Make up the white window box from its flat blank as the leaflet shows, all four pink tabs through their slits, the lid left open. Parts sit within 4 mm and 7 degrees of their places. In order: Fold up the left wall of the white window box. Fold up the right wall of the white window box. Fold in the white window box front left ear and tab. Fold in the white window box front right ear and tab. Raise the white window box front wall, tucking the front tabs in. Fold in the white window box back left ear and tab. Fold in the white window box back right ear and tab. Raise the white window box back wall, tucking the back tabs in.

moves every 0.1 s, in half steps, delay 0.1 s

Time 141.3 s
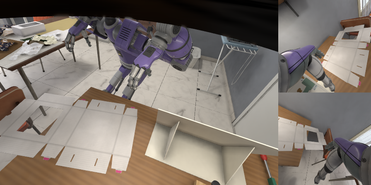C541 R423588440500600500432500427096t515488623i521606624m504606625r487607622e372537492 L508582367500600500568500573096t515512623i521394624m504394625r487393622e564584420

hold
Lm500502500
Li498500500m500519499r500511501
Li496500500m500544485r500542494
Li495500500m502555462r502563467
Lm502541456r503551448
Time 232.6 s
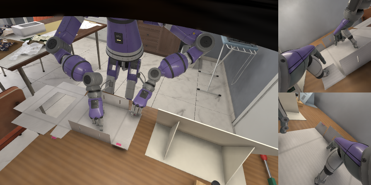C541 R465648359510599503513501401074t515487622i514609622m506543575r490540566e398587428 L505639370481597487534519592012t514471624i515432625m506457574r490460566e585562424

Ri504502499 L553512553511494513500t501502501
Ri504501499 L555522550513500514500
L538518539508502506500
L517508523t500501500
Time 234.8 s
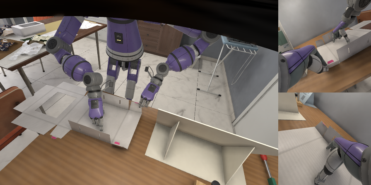C541 R465648358510599502513501401074t515486622i515607623m506543575r490540566e398587428 L513636383476597496538513592000t515461625i516447626m506457574r490460566e592552432

L462474512507526495500t501486495i502510496m500500497
Ri503502499 L456476515507528495500i502509496m500500497r500500497
L454482514507526495500t501487495m500500497r500500497
L451488515507526495500m500500497
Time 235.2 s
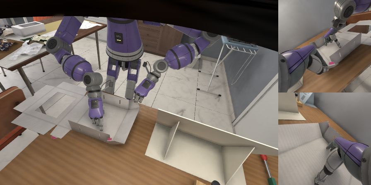C541 R465648358510599502513501401074t515487622i515608623m506543575r490540566e398587428 L506631386480598504554507584000t515461625i517449625m506457570r490459562e591551429

L450494512506526494500i501508496m500500497r500500497e479512462
Ri503502499 L451502510506526494500
L457506509505522496500i501507497m500500497r500499497
Rt493506500i503502499 L464508508505518496500
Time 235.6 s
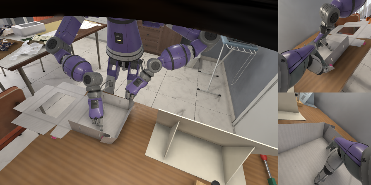C541 R465648358510599502513501401074t515487622i515608623m506543575r490540566e398587428 L496630389486598511569502573000t514461625i517450625m506457567r490459559e587554422

Ri503502499 L472510506504512497500m500500497r500499498
L481508501
Rt497506501 L488506501
Rt500505501 Lt503486496i501506497m500499499r500499499
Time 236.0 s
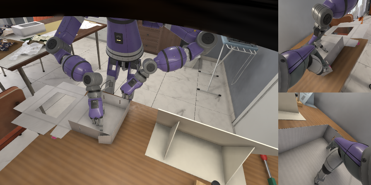C541 R465648358510599501513500401074t516487622i515608623m506543575r490540566e398587428 L491632391488598513574500568000t514461624i517450625m506457564r490458556e583557417

R494532506t497506501
hold
Ri502503498
R496518507t498508504i500495502
R496494507t498512503i499488502
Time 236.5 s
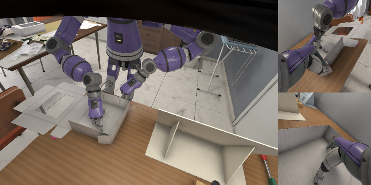C541 R465648358510599501513499401074t517486621i516607623m506543575r490540566e398587428 L491632391488598513574500568000t514461625i517450625m506456563r490457556e583558417

R496466500t498512502i499487502e486482492
R494438490t499510501e483470484
R495418479498502499500t500509500i500491500e487464477
R496416478500504500500t500512500i500488500e493464476
